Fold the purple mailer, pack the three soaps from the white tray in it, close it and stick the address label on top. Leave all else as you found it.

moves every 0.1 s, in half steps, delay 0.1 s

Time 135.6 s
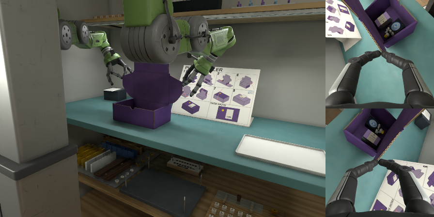C514 R530531488450580533499461592000t517490647i518505644m482566647r482434647e517484403 L446531538554580474421539453000t518510646i518495645m482434647r482566647e408479477

R472502479t504504499 L497502470
R465502478t504504498 L498502467t503497499
R463502479t503503497 L500504466t502497498
R463504482t501501498 L499504462t500497497
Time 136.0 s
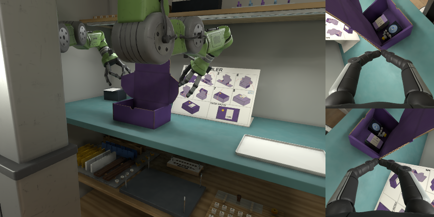C514 R525531483450580534499461592000t520492647i518505645m482566647r482434647e513486398 L444531533554580474421539453000t520510647i518495645m482434647r482566647e407481472

R465504485t498500498 L502502458t498499497
R467506486505490497500t495499499 L505502456t496500498i500501499
R470508487512478493500t494499500i500499499 L506502458502502499500t495501499i500502499
R469506494518474490500t498500501 L507504462507512496500t495500501
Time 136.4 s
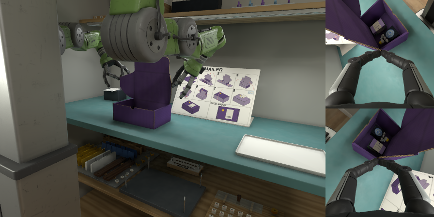C514 R518532481450580533496460591000t519490645i518504644m482566647r482434647e509488393 L444531525555580474421539453000t519510645i518496644m482434647r482566647e407483464

R469502501517474489500t501501501 L507506467512522493500t499500502i500501501
R471502505515476490500i500501501 L513506470516524491500t502499502
R471504505514480492500i500503502 L520504473518524490500t503499501i500499502
R470508500511488494500t501501500i500504503 L523504476517524493500t503499500i500498502
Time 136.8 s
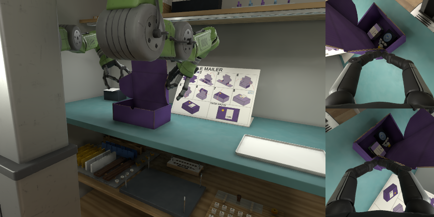C514 R511533481450580533476450583000t518490646i518503643m482566647r482434647e506490392 L446533518555580474418546467000t516511647i518497644m482434647r482566647e407487457

R474514494507496496500i500504503 L521504477515522494500i500496501
R478520485505500497500 L516508475511514494500i500495501
R483526477504500498500i500501501 L510512472507504496500i500494500
R486530474504500498500i500499499m500496501 L501518472505500497500
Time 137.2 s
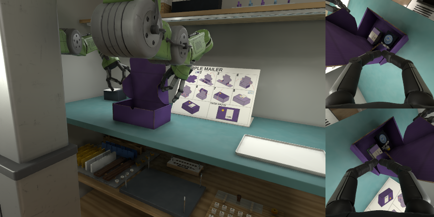C514 R506536480451579536470446578000t519490647i518506646m482568646r482434647e503493388 L451534513555580475416553485000t518511647i518496645m482434647r482566647e408490452

R487532475i500498497m500491502 L492524473i500495500
R488534479501498497500i500498497m500486504 L489528476502500499500i500496501
R493536483501500497500i500499497m500482505 L489532481504500498500i500498501
R494538485501500497500m500481504 L490532482i500500502
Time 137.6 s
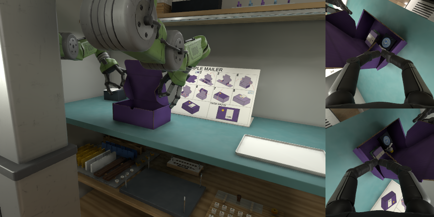C514 R503542476452579538469444577000t519490647i518504644m482571645r482434647e500497383 L449539508556579477417555487000t519510647i518494644m482434647r482566647e407495446

R494536485501500497500 L493532483502498499500i500502502
R494536485501500497500 L494530485504498498500i500503502
R495534487501498497500 L493528488504500498500
R501528490500492491500 L495528491504500498500i500500501
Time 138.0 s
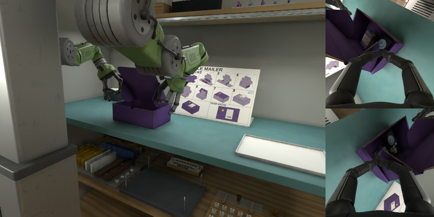C514 R502549473453578541468442575000t519490647i518503642m482566646r482434647e498501378 L447547504558579479419557488000t519511647i518498645m482434647r482566647e406500440

R507520492496484484500 L497528495504500500500i500497500
R510516492494482481500 L496520497509508504500i500494499
R511514491496482480500 L492512502514516508500i500492499
R510514492497480481500 L493508504515518510500i500492499m500502500
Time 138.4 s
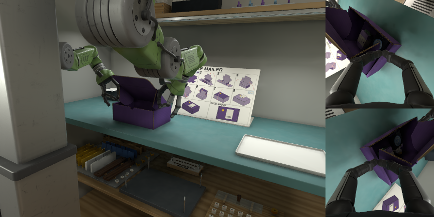C514 R503552472457583537456445571000t519490647i518503642m482565646r482434647e498501379 L446552504557580481418557492000t519511647i518498645m482433646r482566647e406503439

R511514494498480483500 L493506504516518512500i500492500m500504500
R511512496498482483500i500500502m500502500 L494504506515518510500i500493501m500505500
R511514494498482483500m500505500 L496504505514518508500i500495504m500505501
R511518496499480482500m500506500 L497504506514520508500i500503502m500501501
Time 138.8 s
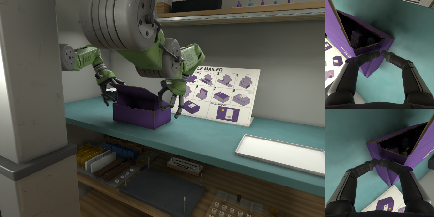C514 R505554472463587531439452563000t519490647i518504643m482563647r482434647e498501381 L444554505549585483415551510002t519510647i518492643m482435646r482566647e407504439

R510522497500478484500m500504500 L497508506514520508500i500508501m500499501
R503524496499486489500m500498501 L495512507516520507500m500497501
R497524495m500492502 L494516506516520505500i500504499m500497500
R496518493m500488503 L496520500511514503500i500501499m500499500
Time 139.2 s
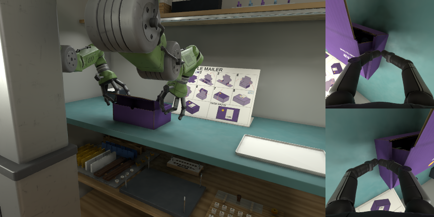C514 R508558472468590528427457554000t519490647i518504644m482572646r482434647e498503383 L444556507541590485415544528000t519510647i518495645m482435647r482566647e408506440

Rm500487503 L495522496i500500499
Rm500486503 L498512496i500500499
Rm500486502 Lm500502499
Rm500487502 L501500497m500503499
